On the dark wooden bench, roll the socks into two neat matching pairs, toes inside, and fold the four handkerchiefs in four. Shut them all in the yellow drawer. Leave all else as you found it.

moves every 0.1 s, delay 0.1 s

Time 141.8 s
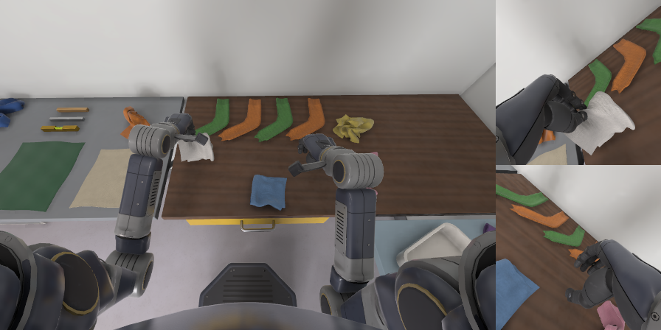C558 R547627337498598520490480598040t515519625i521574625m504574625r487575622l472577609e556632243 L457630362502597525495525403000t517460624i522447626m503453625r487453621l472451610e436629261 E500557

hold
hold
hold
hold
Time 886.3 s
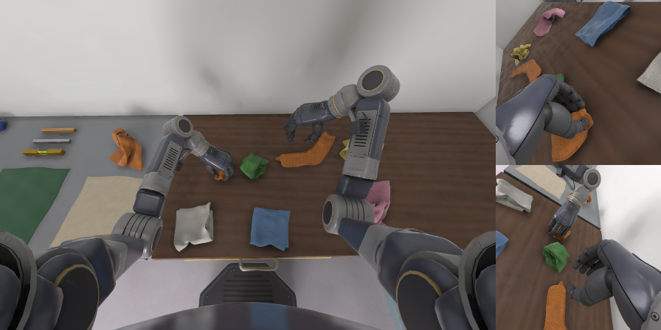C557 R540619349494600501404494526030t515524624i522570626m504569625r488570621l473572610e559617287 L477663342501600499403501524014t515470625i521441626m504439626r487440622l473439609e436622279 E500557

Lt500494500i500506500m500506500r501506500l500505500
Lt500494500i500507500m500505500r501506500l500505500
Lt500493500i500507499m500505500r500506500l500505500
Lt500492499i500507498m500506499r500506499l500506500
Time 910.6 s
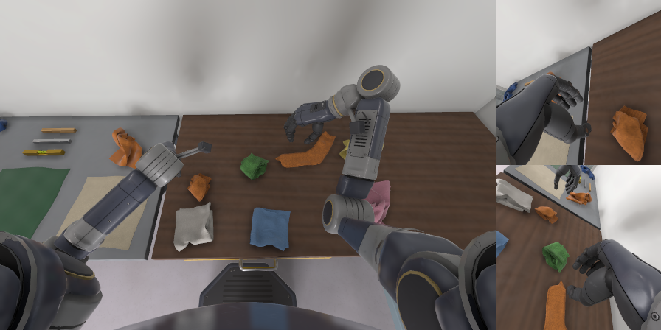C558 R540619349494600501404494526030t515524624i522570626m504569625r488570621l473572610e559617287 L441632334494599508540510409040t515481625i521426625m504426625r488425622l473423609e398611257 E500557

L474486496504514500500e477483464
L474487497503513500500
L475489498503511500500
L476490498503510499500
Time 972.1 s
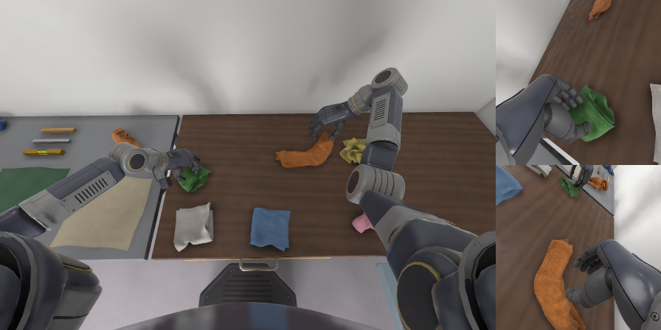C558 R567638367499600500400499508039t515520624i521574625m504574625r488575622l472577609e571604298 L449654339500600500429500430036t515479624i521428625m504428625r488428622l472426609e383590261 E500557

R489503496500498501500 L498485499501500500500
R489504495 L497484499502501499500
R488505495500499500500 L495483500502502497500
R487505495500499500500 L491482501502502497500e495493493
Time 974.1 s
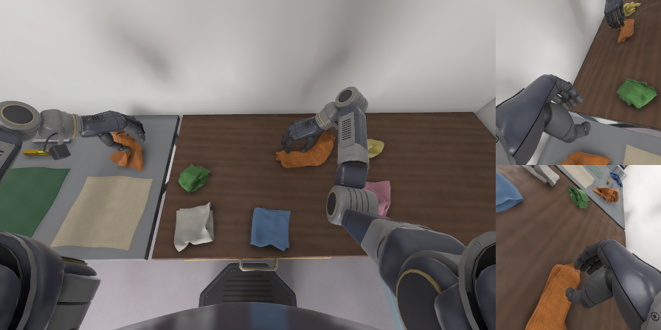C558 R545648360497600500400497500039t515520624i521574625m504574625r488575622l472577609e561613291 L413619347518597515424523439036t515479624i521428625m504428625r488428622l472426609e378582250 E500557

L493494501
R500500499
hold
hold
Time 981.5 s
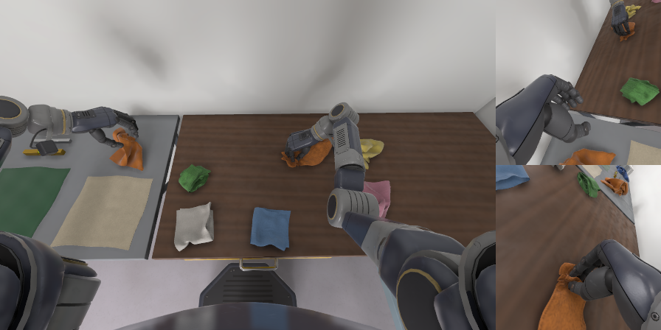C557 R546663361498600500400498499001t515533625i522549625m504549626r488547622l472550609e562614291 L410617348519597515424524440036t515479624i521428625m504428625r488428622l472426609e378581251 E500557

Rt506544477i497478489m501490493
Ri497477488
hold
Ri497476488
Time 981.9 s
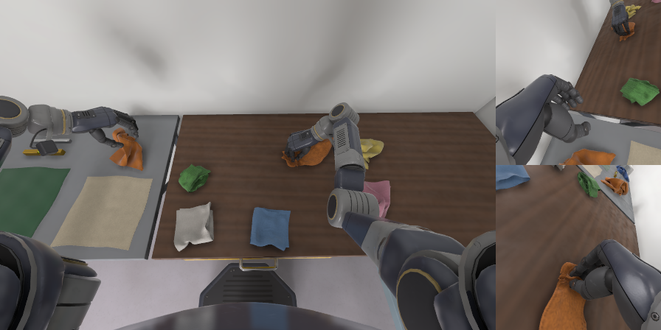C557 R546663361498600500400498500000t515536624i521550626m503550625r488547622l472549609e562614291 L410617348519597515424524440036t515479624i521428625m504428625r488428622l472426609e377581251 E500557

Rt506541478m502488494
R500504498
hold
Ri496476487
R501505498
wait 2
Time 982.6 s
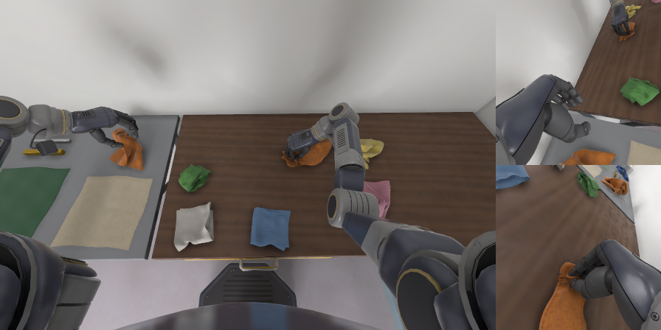C557 R546663361498600500400498500000t515537624i522551626m504550626r488547622l472549609e562614291 L410617348519597515424524440036t515479624i521428625m504428625r488428622l472426609e378581251 E500557

R500504498
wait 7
R500505498
hold
hold
R500503497500500498500
R499501497500500496500
R498500497500500496500t506541478
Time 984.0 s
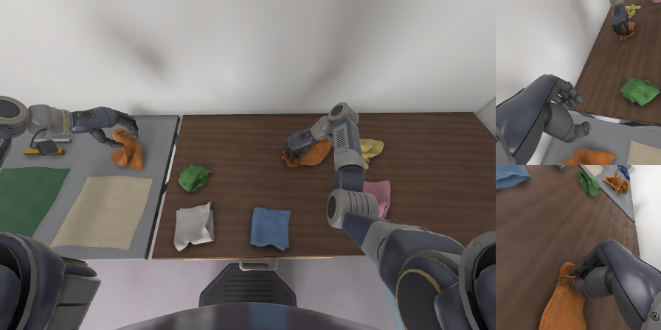C557 R546663361501600501400501500000t515537624i522551626m504550626r488547622l472549609e561615290 L410617348519597515424524440036t515479624i521428625m504428625r488428622l472426609e378581251 E500557

R498499497500499495500
R498497497500499495500
R498495498500500495500
R498495498500500494500
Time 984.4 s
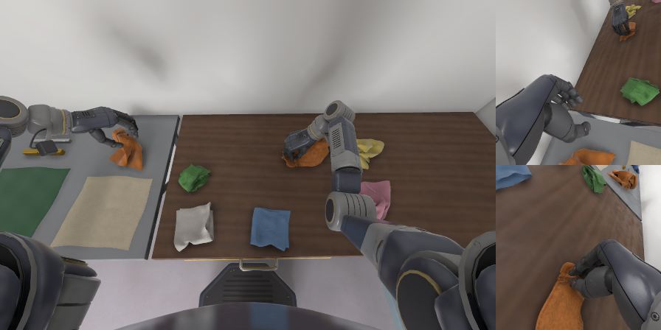C558 R545661360508600501400508499000t515538624i522551626m504551626r488547622l472549609e560615289 L410617348519597515424524440036t515479624i521428625m504428625r488428622l472426609e377581251 E500557

R498495498500499494500
R498494498500499493500
R498493498500500493500
R497494498500500492500
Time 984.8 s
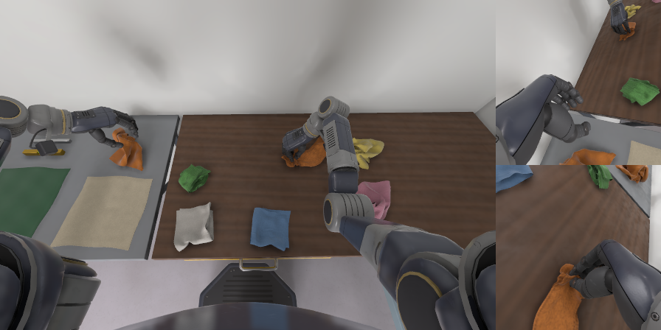C558 R545659359519598500402519499000t515538624i522551626m504551626r488547622l472549609e559616289 L410617348519597515424524440036t515479624i521428625m504428625r488428622l472426609e378581251 E500557

R497495498500499491500
R497494497500499491500
R497494497500499491500
R497496497501499490500
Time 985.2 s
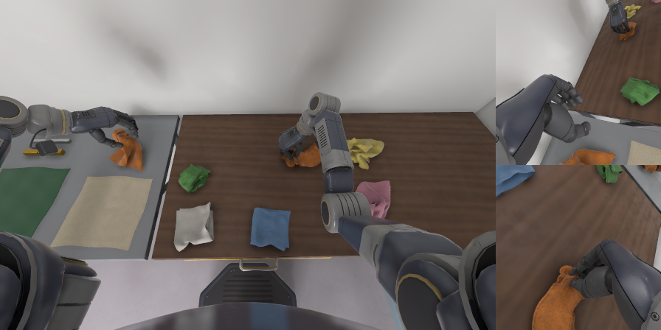C558 R544657359532595500405532497000t515538624i522551626m504550626r488546622l472549609e558615289 L410617348519597515424524440036t515479624i521428625m504428625r488428622l472426609e378581251 E500557

R496497498501500489500
R496498497500500488500
R496497497501499488500
R496497497501499488500
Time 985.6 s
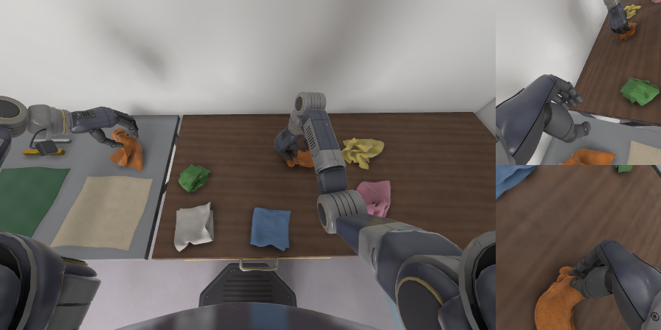C558 R542655358548587502413548497000t515538624i522551626m504550626r488546622l472549609e555615290 L410617348519597515424524440036t515479624i521428625m504428625r488428622l472426609e378581251 E500557

R496498497501499488500
R496498497501499487500
R496498497501499487500
R496499497501499487500
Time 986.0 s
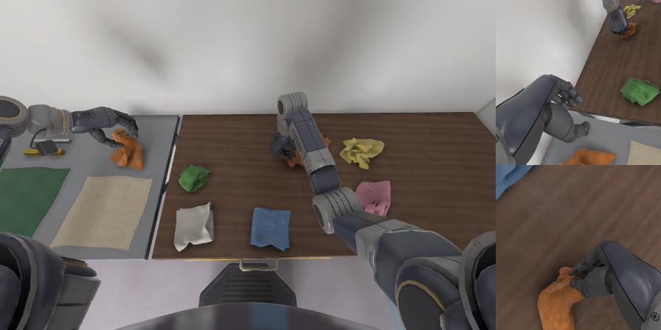C558 R541654357564576504424565497000t515538624i522551626m504550626r488546622l472549609e553615291 L410617348519597515424524440036t515479624i521428625m504428625r488428622l472426609e378581251 E500557

R496499497502499487500
R496499497502499488500
R497499497501499488500
R497499497501499488500
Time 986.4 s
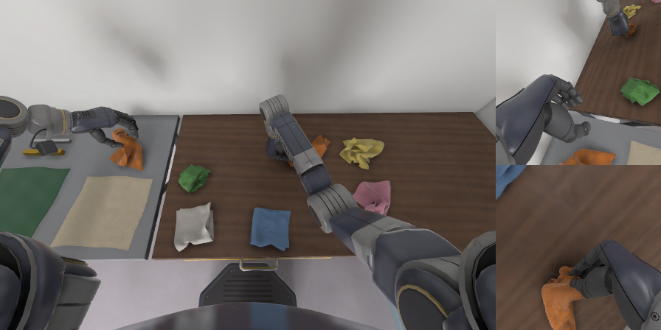C558 R539653357578563506438578497000t515538624i522551626m504550626r488546622l472549609e550614292 L410617348519597515424524440036t515479624i521428625m504428625r488428622l472426609e378581251 E500557

R497499497501499488500
R497500497501499488500
R497500497501499489500
R497500497501499490500
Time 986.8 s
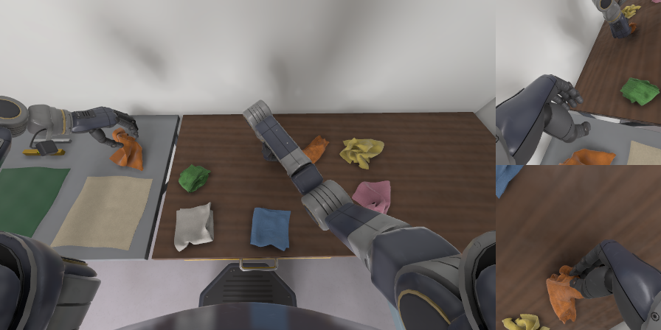C558 R538653356588547508453588497000t515538624i522551626m504550626r488546622l472549609e547612293 L410617348519597515424524440036t515479624i521428625m504428625r488428622l472426609e378581251 E500557

R498500498501499490500
R498500498501500491500
R498500497500500492500
R499500497500499492500
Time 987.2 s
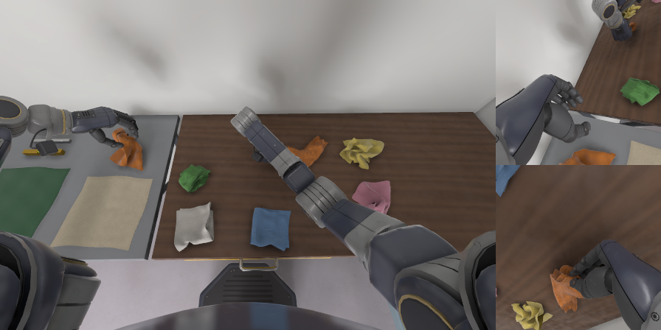C558 R537653355593534509466594498000t514538624i522551626m504550626r488546622l472549609e543610294 L410617348519597515424524440036t515479624i521428625m504428625r488428622l472426609e378581251 E500557

R499500498501499492500
R499500498501499493500
R499500498501500494500
R499500498501500495500
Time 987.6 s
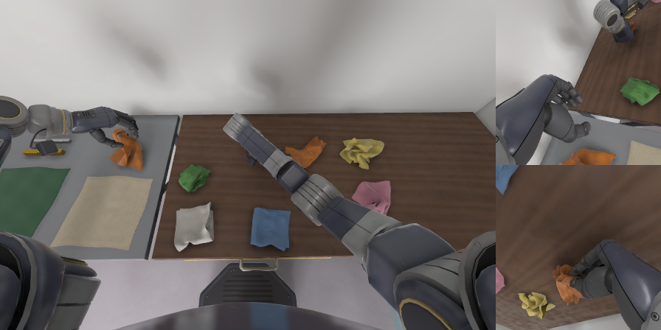C558 R536652355597524510476597498000t514538624i522551626m504550626r488546622l472549609e540609295 L410617348519597515424524440036t515479624i521428625m504428625r488428622l472426609e378581251 E500557

R499500498500499495500
R499501498500499495500
R500501498501500495500
R500500498501500495500
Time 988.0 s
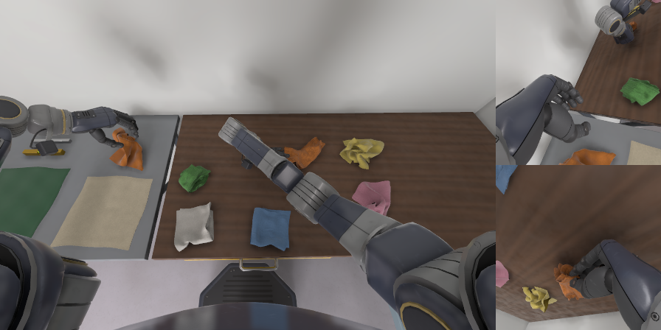C558 R536653354598516510484599499000t514538624i522551626m504550626r488546622l472549609e538608296 L410617348519597515424524440036t515479624i521428625m504428625r488428622l472426609e378581251 E500557

R500499498500499496500
hold
R501500499
hold
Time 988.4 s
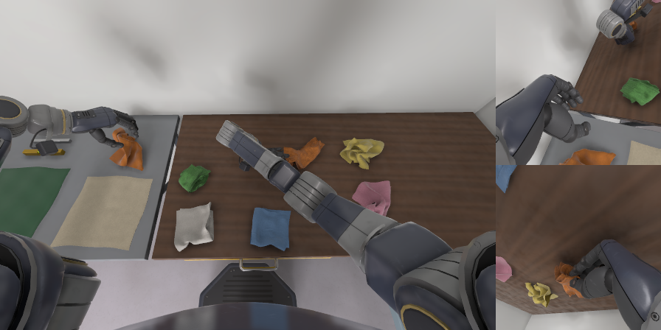C558 R535653354599512511488599498000t514538624i522551626m504550626r488546622l472549609e537607296 L411617348519597515424524440036t515479624i521428625m504428625r488428622l472426609e378581251 E500557

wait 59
R500500498
R499501498
R499502499
R498502499
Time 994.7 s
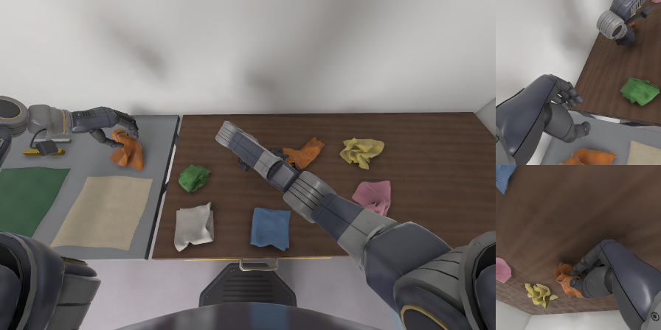C558 R535653354599512511488599498000t514538624i522551626m504550626r488546622l472549609e536607296 L410617348519597515424524440036t515479624i521428625m504428625r488428622l472426609e378581251 E500557

R498502499500501499500
R497502499
R497502499501500500500
R496502498
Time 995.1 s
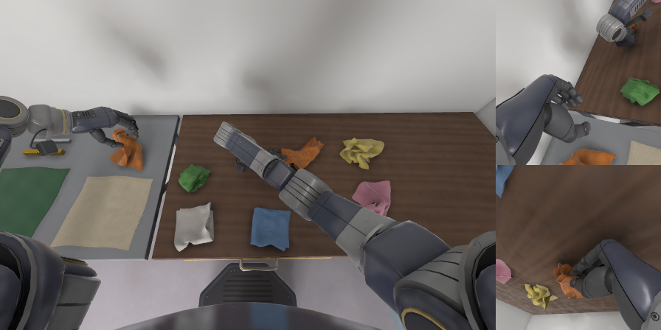C558 R533654354599512511489599499000t514538624i522551626m504550626r488546622l472549609e533606296 L410617348519597515424524440036t515479624i521428625m504428625r488428622l472426609e378581251 E500557

R496502498500500502500
R496501498499500503500
R496501498499500504500
R496500499500500505500
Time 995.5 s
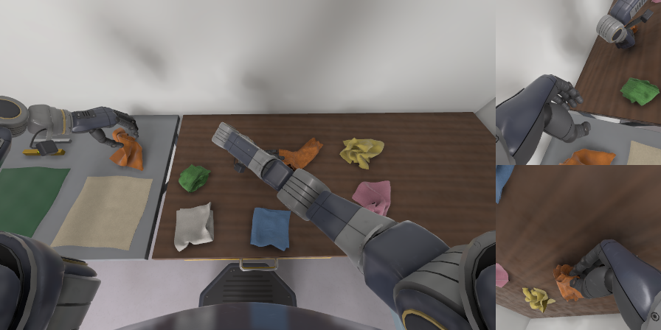C558 R531655354598515510485599498000t514538624i522551626m504550626r488546622l472549609e533605296 L411617348519597515424524440036t515479624i521428625m504428625r488428622l472426609e378581251 E500557

R496500499500500504500
R496500498500500504500
R496500498500500504500
R497500498499500504500
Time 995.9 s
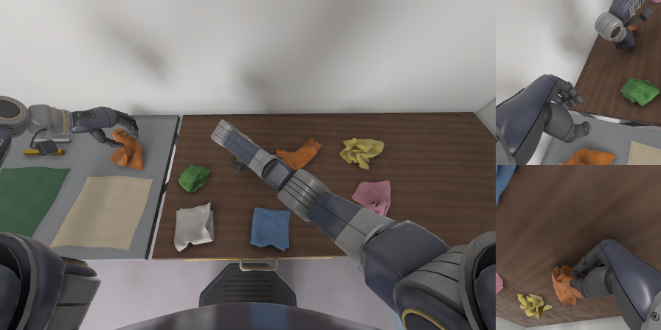C558 R528656354597522510478598498000t514538624i522551626m504550626r488546622l472549609e533606296 L410617348519597515424524440036t515479624i521428625m504428625r488428622l472426609e378581251 E500557

R496500498499500504500
R496500498500500504500
R496500498500500504500
R496501498500500504500
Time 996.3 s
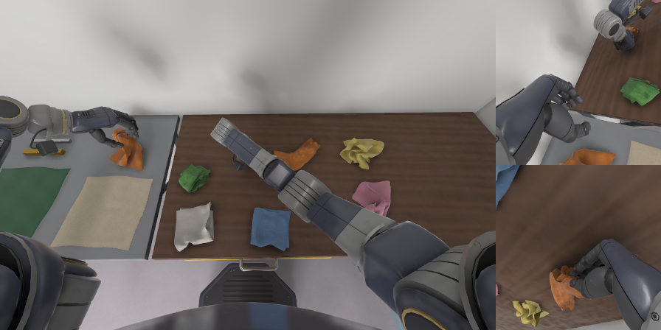C558 R526657353596528510472596497000t514538624i522551626m504550626r488546622l472549609e534606296 L411617348519597515424524440036t515479624i521428625m504428625r488428622l472426609e378581251 E500557

R496501498500500504500
R496500498499500504500
R496500499499500504500
R496500499500500504500
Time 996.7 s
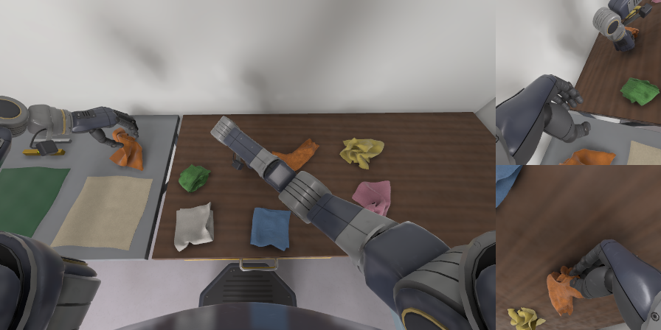C558 R524657353594534510467594496000t514538624i522551626m504550626r488546622l472549609e534607295 L411617348519597515424524440036t515479624i521428625m504428625r488428622l472426609e378581251 E500557

R496500498500500504500
R496501498500500504500
R496501498500500504500
R496501498499500504500
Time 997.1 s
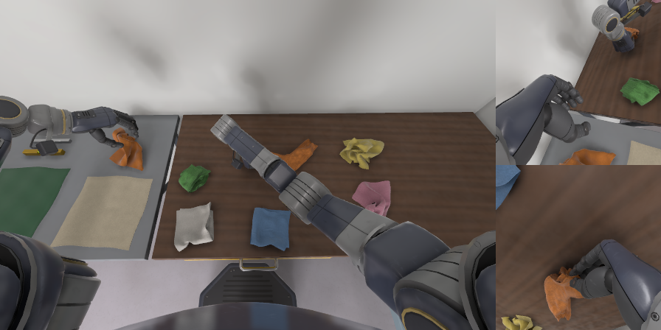C558 R521658353592539510461592496000t514538624i522551626m504550626r488546622l472549609e534607295 L411617348519597515424524440036t515479624i521428625m504428625r488428622l472426609e378581251 E500557

R497500498499500503500
R497500499500500503500
R497500499500500503500
R498500498500500503500
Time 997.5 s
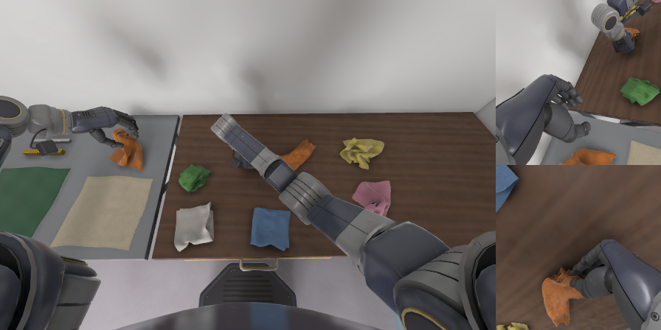C558 R519659353590544509457590496000t514538624i522551626m504550626r488546622l472549609e534607295 L411617348519597515424524440036t515479624i521428625m504428625r488428622l472426609e378581251 E500557

R499500498
hold
hold
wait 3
R500499499500500501500
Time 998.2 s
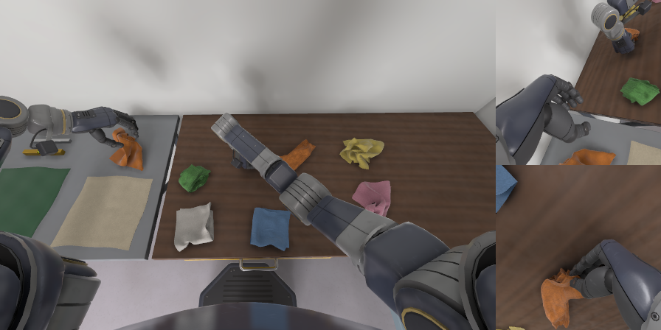C558 R519659353589545509455589496000t514538624i522551626m504550626r488546622l472549609e534608295 L411617348519597515424524440036t515479624i521428625m504428625r488428622l472426609e378581251 E500557

Rt505533483i497480490m501491495r499503500l500503500
R501498499500500501500t502515494i499496497m500502498r500507499l499510501
R501497499500499502500t501495499i499511500m500512500r500516500l499516501
R500497499499499502500t501489500i499511499m500513499r500513500l500515500
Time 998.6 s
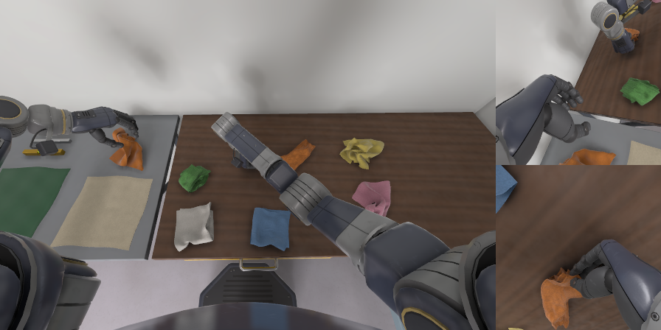C558 R519658353588547510454588495001t514539623i522555626m504556625r488554621l471559610e535608294 L411617348519597515424524440036t515479624i521428625m504428625r488428622l472426609e378581251 E500557

R500497499499500502500t501487501i499513499m500512500r500509500l501508499
R500497499500500502500t500492501i500508500m500506500r500506500l501504499
Rt500498500i500503500m500501500
R501498499500500501500i500499500m500499500
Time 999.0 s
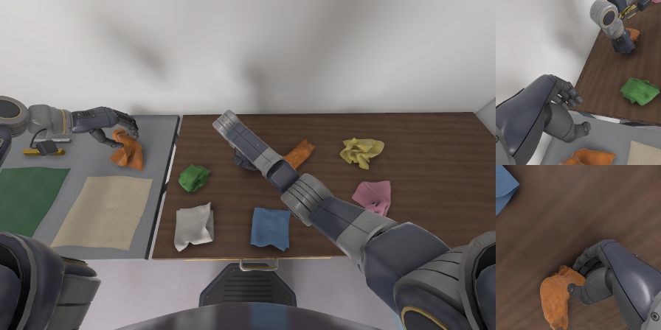C558 R518658353587549510451587494024t515527624i521567625m504566625r488565622l472568609e535608294 L411617348519597515424524440036t515479624i521428625m504428625r488428622l472426609e378581251 E500557

R501498499500500501500t500501500
R501498499500500501500
hold
hold
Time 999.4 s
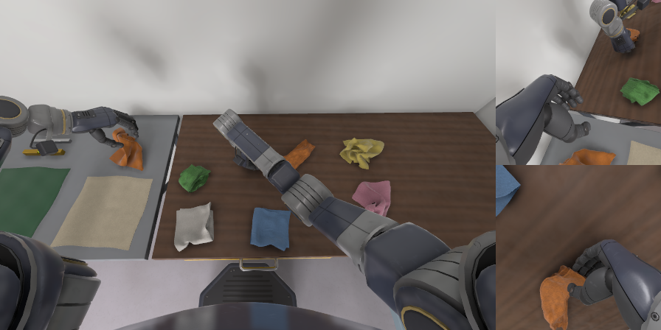C558 R518657353586550510450587494022t515528624i521565625m504565625r488566622l472568609e535608294 L411617348519597515424524440036t515479624i521428625m504428625r488428622l472426609e378581251 E500557

hold
R499500498500500501500
R497499498
R495499498500500502500
R495499499
R496499499500500502500
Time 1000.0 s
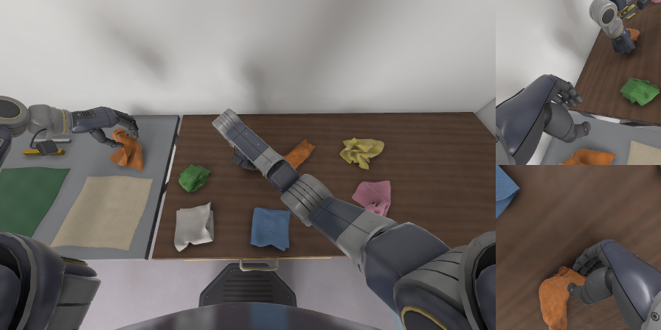C558 R516657352585552509449586494022t515528624i521565625m504565625r488566622l472568609e535608294 L410617348519597515424524440036t515479624i521428625m504428625r488428622l472426609e378581251 E500557

R496498498500500502500
R495498498500500502500
R495498498500500503500
R495497498500500503500
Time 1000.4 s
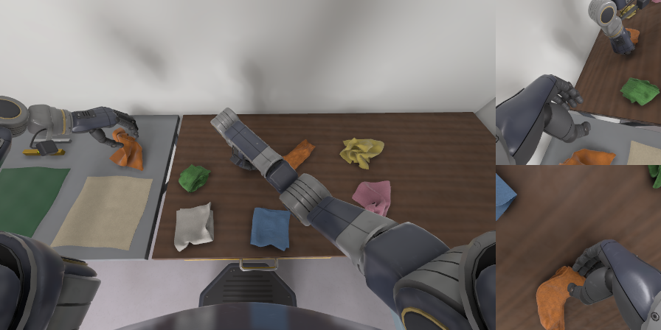C558 R514657352584554509446584494022t515528624i521565625m504565625r488566622l472568609e534608294 L411617348519597515424524440036t515479624i521428625m504428625r488428622l472426609e378581251 E500557

R496497498500500504500
R496495498499500506500
R498493498499500508500
R499487499499500510500
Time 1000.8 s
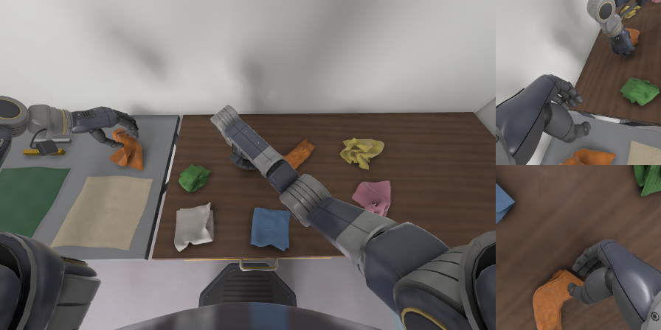C558 R511656352579560509440580493022t515528624i521565625m504565625r488566622l472568609e535609294 L411617348519597515424524440036t515479624i521428625m504428625r488428622l472426609e378581251 E500557

R500483499498500513500
R501483499498500514500
R503485499498500514500
R504487499498500515500
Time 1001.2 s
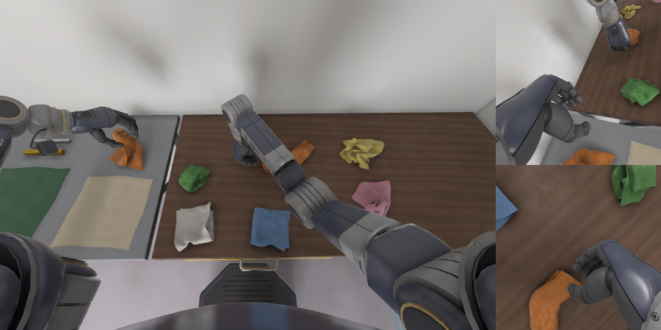C558 R510650352566575508426566491022t515528624i521565625m504565625r488566622l472568609e539611293 L411617348519597515424524440036t515479624i521428625m504428625r488428622l472426609e378581251 E500557

R505489500498500515500
R507491500498499515500
R509492500498499515500
R510492500498500514500
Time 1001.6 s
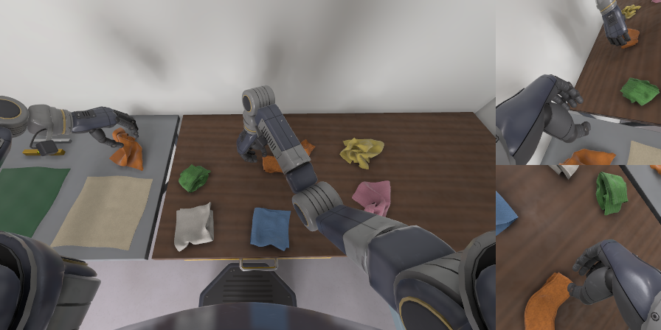C558 R512646352547588506412547489022t515528624i521565625m504565625r488566622l472568609e543613291 L410617348519597515424524440036t515479624i521428625m504428625r488428622l472426609e378581251 E500557

R511493500498500513500
R512494500498499513500
R513495501498499513500
R513496501498499512500
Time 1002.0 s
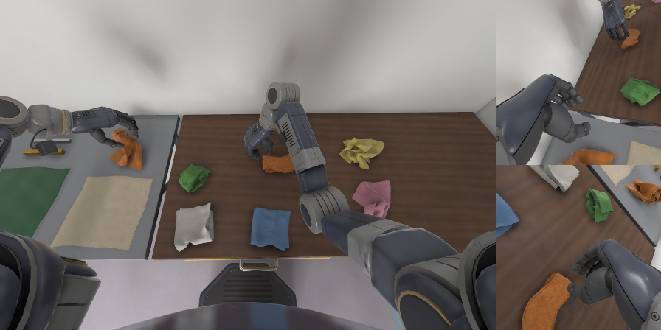C558 R515643352527596504405528487022t515528624i521565625m504565625r488566622l472568609e547615290 L410617348519597515424524440036t515479624i521428625m504428625r488428622l472426609e378581251 E500557

R512496500498500510500
R512497500499500509500
R512497500499499509500
R511498500499499508500
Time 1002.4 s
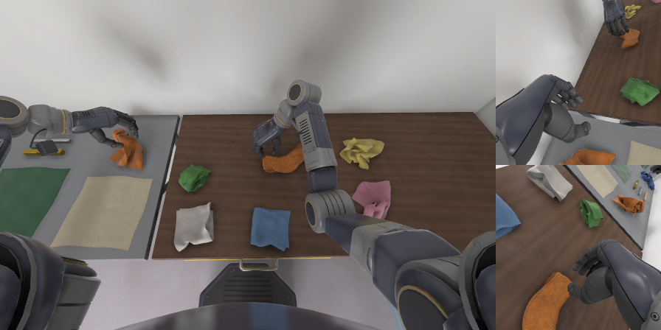C558 R520642353512599502402512486022t515528624i521565625m504565625r488566622l472568609e550615290 L410617348519597515424524440036t515479624i521428625m504428625r488428622l472426609e378581251 E500557

R510498501499500507500
R510499500499500507500
R510499500499500506500
R510500500499500505500
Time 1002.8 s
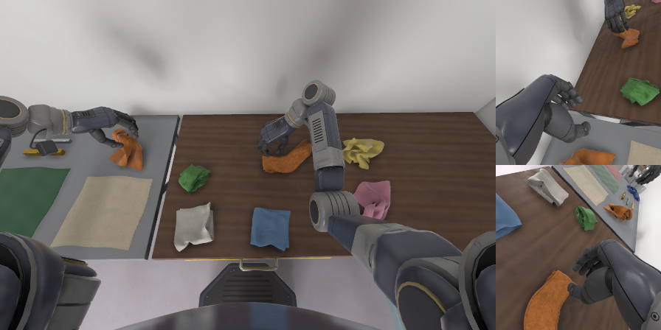C558 R524641353501600500401501485022t515528624i521565625m504565625r488566622l472568609e552615290 L410617348519597515424524440036t515479624i521428625m504428625r488428622l472426609e378581251 E500557

R508499500500500505500
R505499500500500503500
hold
hold
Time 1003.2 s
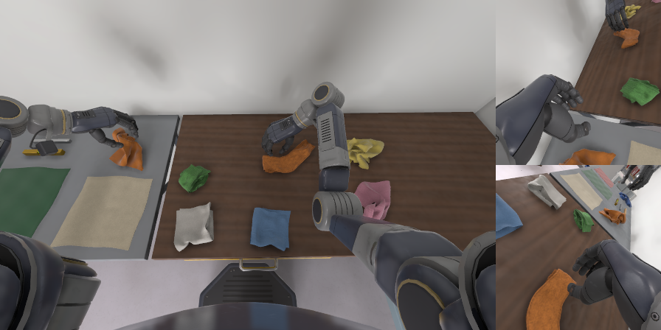C558 R526641353495600499401495485022t515528624i521565625m504565625r488566622l472568609e553615290 L410617348519597515424524440036t515479624i521428625m504428625r488428622l472426609e378581251 E500557

hold
R501502499t500492500i500508500m500508500r500508500l500508500
R502504499500501501500
R502506499500503501500t500493500
R502507499500503501500l500502500
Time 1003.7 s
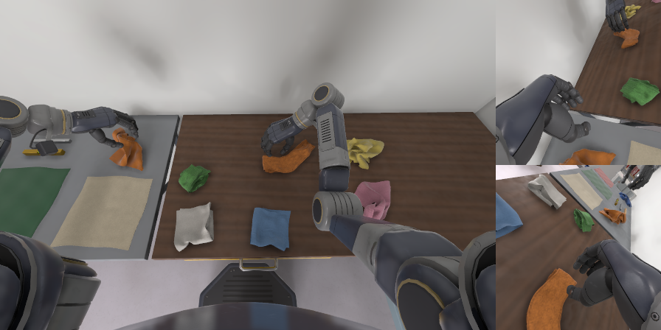C558 R526643354495600499401494486036t515522624i521572625m504572625r487573622l472575609e553616289 L410617348519597515424524440036t515479624i521428625m504428625r488428622l472426609e378581251 E500557

R502508499500503501500m500501500
R502508499500503502500
R502509499500504502500
R502510499500505502500
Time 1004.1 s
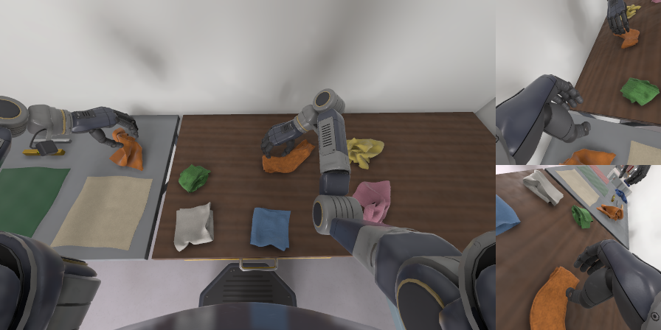C558 R527646354492600499401492491039t515520624i521573625m504574625r487574622l472576609e553617287 L410617348519597515424524440036t515479624i521428625m504428625r488428622l472426609e378581251 E500557

R502511499500505502500
R502511500500504501500
R502512499500503501500
R501512499
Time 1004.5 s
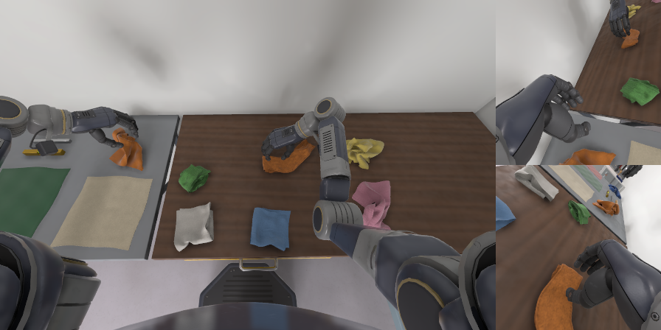C558 R527651354490600500400490498039t515520624i521573625m504574625r487574622l472576609e553619284 L410617348519597515424524440036t515479624i521428625m504428625r488428622l472426609e378581251 E500557

R501511499
R501510499
R501509499
R501508499
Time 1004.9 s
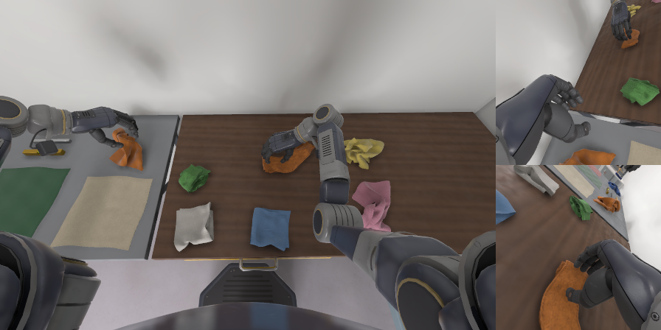C558 R527657354490599500401490499039t515520624i521573625m504574625r487574622l472576609e553620283 L410617348519597515424524440036t515479624i521428625m504428625r488428622l472426609e378581251 E500557

R501507499
R500506499
R500504499
R501504499
